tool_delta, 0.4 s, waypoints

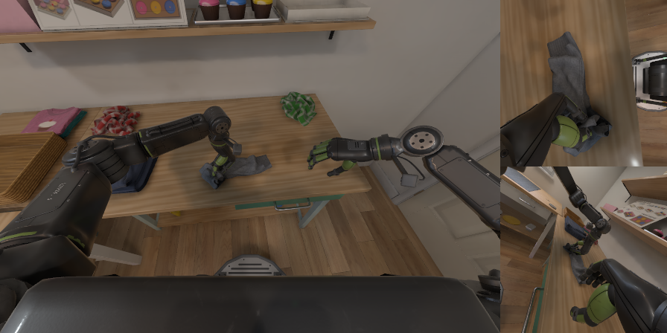R 221 426 294, -29 95 9, -91 -31 27, 52, tips 15 13 124, 21 80 125, 4 81 126, -12 81 122, -28 82 109. L -125 530 345, -52 76 -40, -59 -65 -47, 1, tips 15 -35 125, 21 -52 126, 3 -51 126, -12 -48 122, -28 -49 109. Base. Head 0 54. Camera 1419, 0 81 58, 100 0 0

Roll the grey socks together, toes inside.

R500500500500500500499t501500500i500500500m500500500r500500500l500499501 L499495497498499502499t505463482i497523489m502510495r500501500l500500500 E501500
